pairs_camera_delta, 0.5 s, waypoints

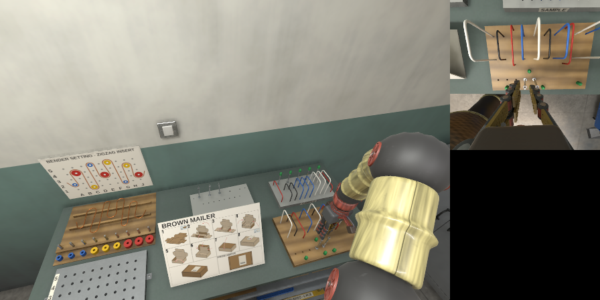R 427 351 921, -1 75 67, 96 -17 20, 22. Base. Camera 1898, 0 -74 -67

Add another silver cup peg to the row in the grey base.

position x=+0 y=+52 z=+42 rotation rx=-0.1 ry=+0.3 rz=-0.4 | base forward=+0 left=+0 turn_left=+0.0
